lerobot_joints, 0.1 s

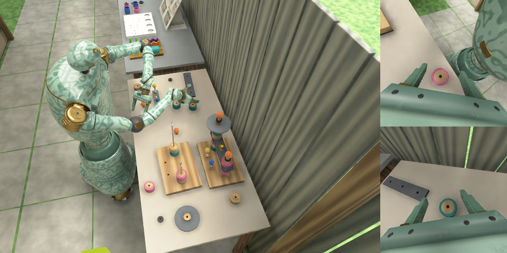R joints 69 -14 -53 54 45 -59 26, 666 176 97, 56 52 -64, 68 -73 0, 78. L joints 92 45 -99 129 116 -58 -28, 325 42 97, -29 -57 -76, -89 45 0, 78. Torso joints 235. Base. Camera 686 -1022 1309, -2 62 -79, 100 3 0
{"right_j1.pos": 69.0, "right_j2.pos": -13.5, "right_j3.pos": -52.9, "right_j4.pos": 54.3, "right_j5.pos": 44.7, "right_j6.pos": -59.4, "right_j7.pos": 26.1, "right_grip.pos": 71, "left_j1.pos": 92.0, "left_j2.pos": 45.0, "left_j3.pos": -98.8, "left_j4.pos": 128.5, "left_j5.pos": 115.7, "left_j6.pos": -57.9, "left_j7.pos": -27.8, "left_grip.pos": 71, "t1.pos": 235.4, "forward.pos": 0.0, "left.pos": 0.0, "turn_left.pos": 0.0}

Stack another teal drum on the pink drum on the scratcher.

{"right_j1.pos": 68.1, "right_j2.pos": -13.7, "right_j3.pos": -53.5, "right_j4.pos": 52.3, "right_j5.pos": 43.8, "right_j6.pos": -56.5, "right_j7.pos": 24.6, "right_grip.pos": 71, "left_j1.pos": 91.9, "left_j2.pos": 45.0, "left_j3.pos": -98.8, "left_j4.pos": 128.5, "left_j5.pos": 115.7, "left_j6.pos": -58.0, "left_j7.pos": -27.9, "left_grip.pos": 71, "t1.pos": 235.4, "forward.pos": 0.0, "left.pos": 0.0, "turn_left.pos": 0.0}
